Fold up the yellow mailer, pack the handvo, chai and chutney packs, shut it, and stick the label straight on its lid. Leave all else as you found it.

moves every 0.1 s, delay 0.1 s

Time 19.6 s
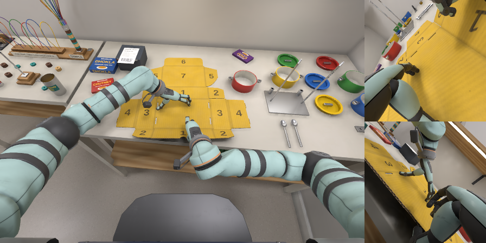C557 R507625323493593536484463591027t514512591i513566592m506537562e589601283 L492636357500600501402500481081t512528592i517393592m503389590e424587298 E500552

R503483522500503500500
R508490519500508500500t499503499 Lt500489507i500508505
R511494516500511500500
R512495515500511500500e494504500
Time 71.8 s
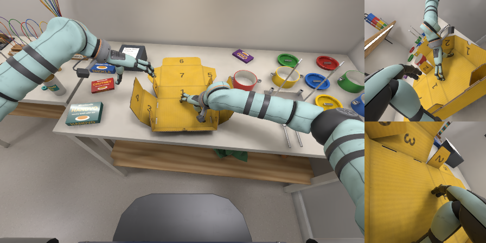C557 R511636352499600501433499575080t513471591i517607592m503610590e591579300 L460594357509599511403511480081t513520598i518403600m503404601e394565292 E500552

L495501519506500505500t500496502i500514504m500512503
L497503519506500506500t500494503i500511502m500511501
L500506518505500506500t500493504i500509501m500512500
L504509516505501506500t500493503i500511500m500511500
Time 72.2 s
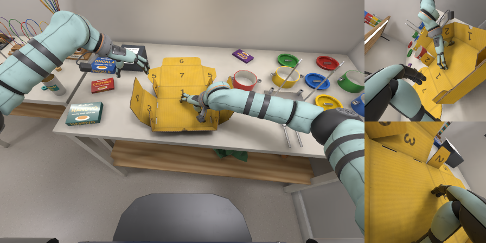C557 R511636352499600501433499575080t513471591i517607592m503610590e592579300 L458595366501598519402505481081t513514601i518419605m503418605e398564296 E500552

L508512513505501505500t500490503i500512500m500512500
L511513510506500505500t500489502i500511500m500510500
L513513507506500505500t500488501i500504500m500505500
L514514504505501505500t500488500i500503500m500503500
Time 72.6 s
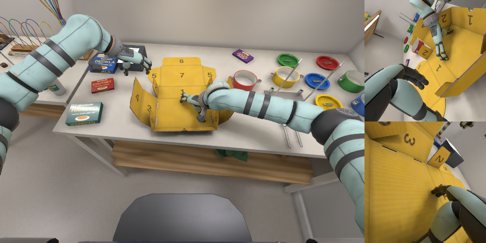C557 R511636352499600501433499575080t513471591i517607592m503610590e591579300 L461601371494596526402498482058t513503605i518432606m503432605e403567298 E500552

L514515503505501506500t500490500
L514515503506500506500t500491500
L514514503505500504500t500496500i500505499m500503499
L514514503502500502500t500501500i500501500m500501500
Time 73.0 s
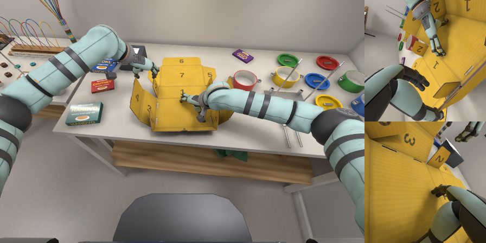C557 R511636352499600501433499575080t513471591i517607592m503610590e591579300 L467607373486593534402491483044t513491605i518434605m503434605e407570300 E500552

L511512503t500497500i500499500
Lt500489498i500505499m500503499
Lt500500499i500499500m500499500
Lt500500499m500499500
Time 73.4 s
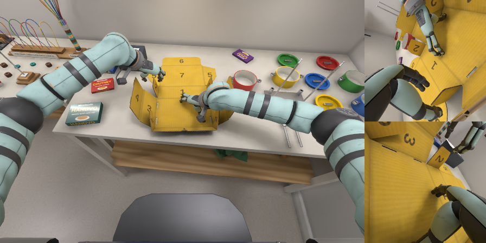C557 R511636352499600501433499575080t513471591i517607592m503610590e591579300 L471611374485593535402490483036t513485604i517438605m504436605e409571300 E500552

Lt500503501
hold
L500500501
L499500501
hold
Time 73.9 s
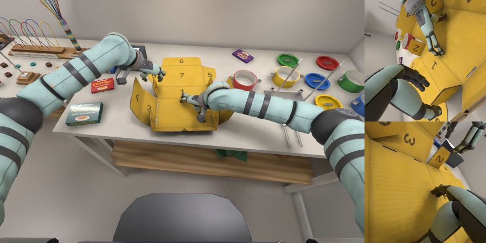C557 R511636352499600501433499575080t513471591i517607592m503610590e591579300 L471611374485593535402490483041t513487605i518434605m504434605e409571300 E500552

hold
hold
L500506502
L501513504501500500500
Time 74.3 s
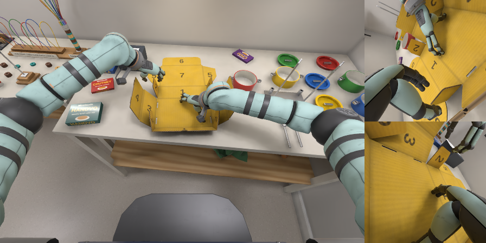C557 R511636352499600501433499575080t513471591i517607592m503610590e591579300 L471612374485593535402490483040t513487605i518434605m504434605e410572300 E500552

L501516505
L500516505
L500516505
L499515505
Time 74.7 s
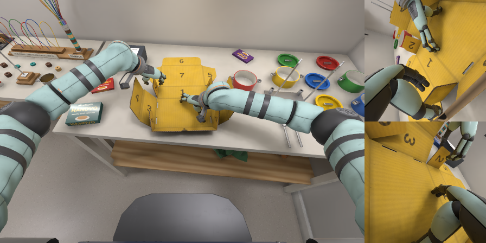C557 R511636352499600501433499575080t513471591i517607592m503610590e591579300 L471619376485592536402491483040t513487605i518434605m504434605e412575300 E500552

L500509503
hold
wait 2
Lt500494499i500505500m500505500
hold
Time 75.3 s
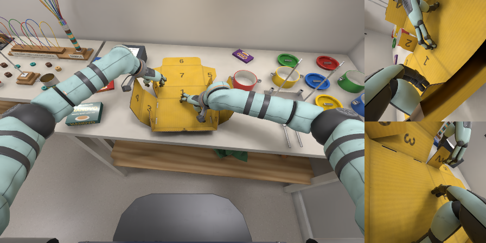C557 R511636352499600501433499575080t513471591i517607592m503610590e591579300 L471622377485592536402490483040t513487605i518435605m504434605e413576300 E500552

Lt500494500i500505500m500505500
Lt500496500i500505500m500505500
Lt500497500i500505500m500505500
Lt500496500i500505500m500505500
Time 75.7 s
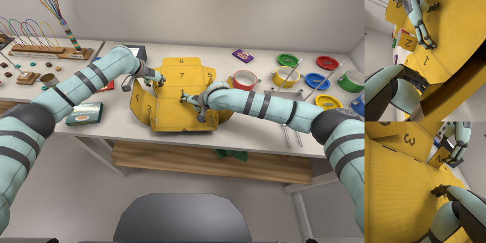C557 R511636352499600501433499575080t513471591i517607592m503610590e591579300 L471622377485592536402490483028t513481605i518440605m504440605e413576300 E500552

Lt500496500i500505500m500505500
Lt500496500i500505500m500505500
Lt500496500i500505500m500505500
Lt500496500i500505500m500505500
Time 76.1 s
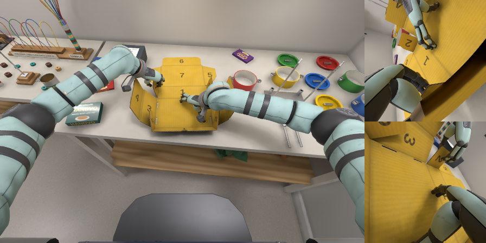C557 R511636352499600501433499575080t513471591i517607592m503610590e591579300 L471622377485592536402490483017t513476604i517447605m504447605e413576300 E500552

Lt500496500i500505500m500505500
Lt500496500i500505500m500505500
Lt500495500i500506500m500505500
Lt499495500i500506500m500505500
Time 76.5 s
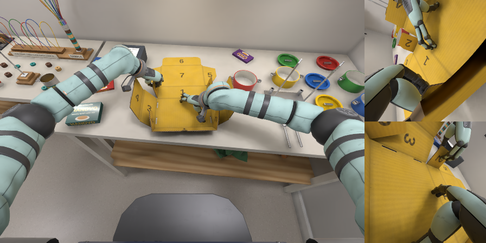C557 R511636352499600501433499575080t513471591i517607592m503610590e591579300 L471622377485592536402490483006t513472605i517453606m504453605e413576300 E500552

Lt499495500m500505500
Lt500497499i500504499m500501499
Lt501489496i499508497m500503498
Lt502482492i499512494m500505496
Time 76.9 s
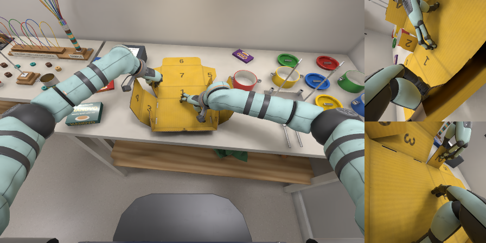C557 R511636352499600501433499575080t513471591i517607592m503610590e591579300 L471622377485592536402491483002t513470605i518456606m503455606e413576300 E500552

Lt502480491i499514493m500507496
hold
Li499514494m501507497
Lt503481492
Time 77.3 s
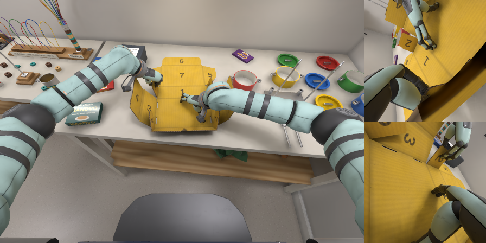C557 R511636352499600501433499575080t513471591i517607592m503610590e591579300 L471622376485592536402491483000t512468604i515457605m503456605e413577300 E500552

hold
Rt500519511i500487506m500493504 L501498498
Rt501526513i500482508m500490505 L505496493
Rt501527513 L506495487
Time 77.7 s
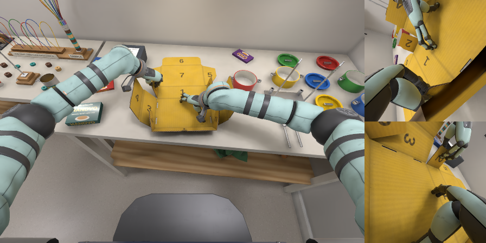C557 R511636351499600501433499575080t513471591i517607592m503610590e591578300 L471621376485592536402491483000t513468604i518457606m504456605e412576300 E500552

Rm500490505 L504495481
Rt501525512 L502497477
L501499477499501500500
L501503477
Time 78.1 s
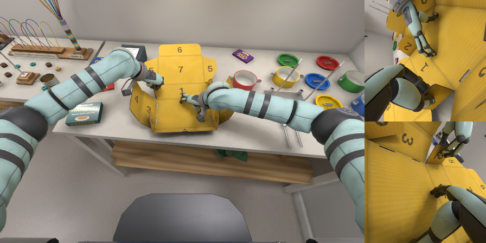C557 R511635351499600500433499574080t512476593i519604594m504607592e591578301 L473619368485592536402491482000t511468604i518458605m504457605e407577297 E500552

L501507477
Rt502524511i499484507 L501511479499500500500
L501515481500500500500t507481492
L501514486
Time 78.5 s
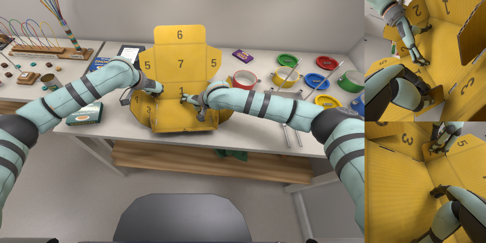C557 R511635352500600500433500574080t512477595i518603594m504606592e591578301 L473622360485592537402491483000t510468604i518458605m504457604e403580293 E500552

Rt502525510i499484506m500493503 L500509494
R502503501499501499500
R502484501498502499500
R502468502497504498500t502524508i499485506m500495503e503477509
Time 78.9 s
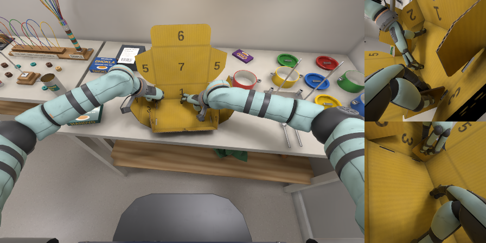C557 R512634351501600499434501575080t512486600i518596598m504601595e592576302 L474624357485592537402491483000t511468604i518458605m504457604e402581291 E500552

R503457502494509497500t501518504i500491504m500495503
R503459494492512496500t501513502i500493503m500495503
R502473485493511496500t499475493i501512498m500501504
R501488489496506497500t499472492 Lt507480492i498513494m500505499
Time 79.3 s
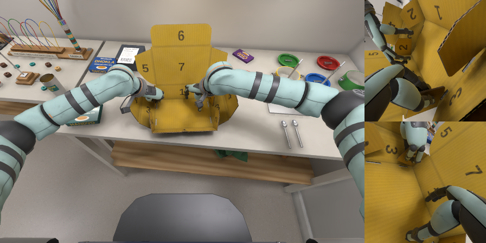C557 R513618349505599490445511583067t514509607i517583603m504595598e592565305 L474624356485592537402491483000t512468604i518458605m504457604e402580290 E500552

hold
R500499499i500504498
hold
L500499499500500500500
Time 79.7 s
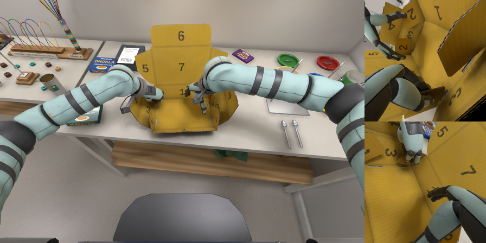C557 R513617347506599487448514584080t513481599i518597599m504598601e592564305 L474624356485592537402491483000t512468604i518458605m503457605e402580290 E500552

hold
L500500499
hold
Lt508479491m500505497
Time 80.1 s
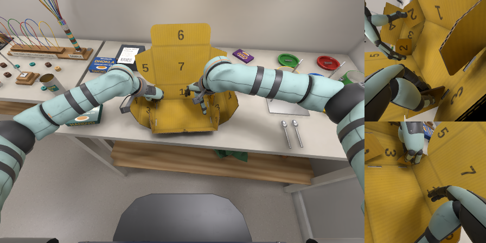C557 R513617347506599487448514584080t513481599i518597599m504598601e592564305 L474623356485592537402491483000t512468604i518458605m503457605e402580290 E500552

hold
R500496496499502499500 L500503498
R501493491497504498500 L500506497499500500500
R501495479495507497500 L500506496
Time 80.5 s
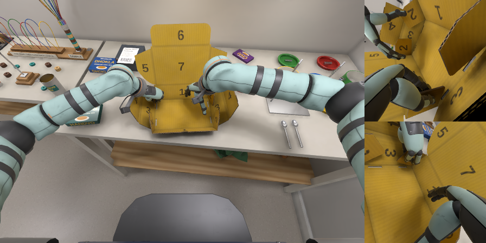C557 R514615345507599485451517585080t513481599i518597599m504598601e592563306 L474624356485592537402491483000t512468604i518458605m503457604e402580290 E500552

R500500466493511496500 L500505498499500501500
R499504458492512496500
R498507456492511496500
R497517466494508497500
